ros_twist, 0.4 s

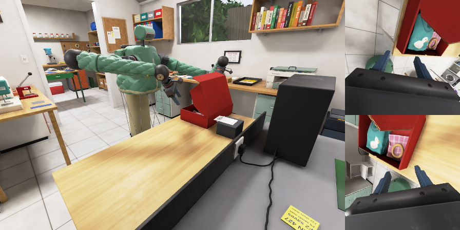R 781 -309 169, 12 54 -84, 51 -76 -41, 64. L 794 142 171, 2 -44 -90, 5 -90 44, 64. Base. Camera 1409 -1026 468, -63 67 -39, 73 68 -2

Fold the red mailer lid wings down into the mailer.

right_twist: {linear: {x: 0.028, y: -0.034, z: 0.047}, angular: {x: -0.02, y: 0.51, z: -0.36}}
right_gripper: {position: 0.064}
left_twist: {linear: {x: 0.037, y: 0.034, z: 0.041}, angular: {x: -0.04, y: 0.29, z: 0.14}}
left_gripper: {position: 0.064}
cmd_vel: {linear: {x: 0.000, y: 0.000}, angular: {z: 0.000}}
